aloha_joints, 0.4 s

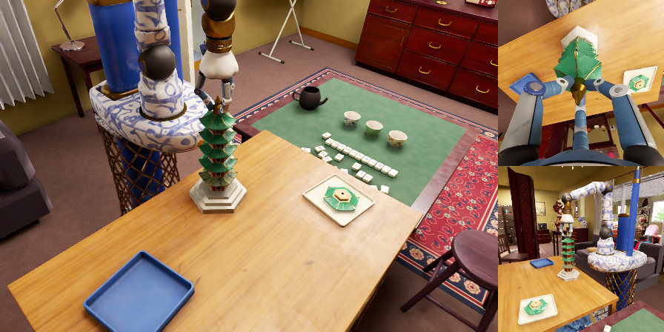R joints 4 -4 -3 116 0 67 -48, 383 -42 320, 0 0 -100, 76 65 0, 18, tips 0 -20 146, 10 9 145, -15 8 147. Torso joints 582. Base. Camera 930 -557 757, -49 59 -64, 73 68 5
[0.072, -0.073, -0.054, 2.033, -0.006, 1.178, -0.833, 0.13, 0.000, -0.020, 0.146, 0.010, 0.009, 0.145, -0.015, 0.008, 0.147, 0.582, 0.000, 0.000, 0.000]

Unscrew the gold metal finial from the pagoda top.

[0.067, -0.078, -0.060, 2.045, -0.006, 1.169, -0.963, 0.02, -0.001, -0.003, 0.138, -0.002, -0.012, 0.133, 0.014, 0.000, 0.129, 0.582, 0.000, 0.000, 0.000]
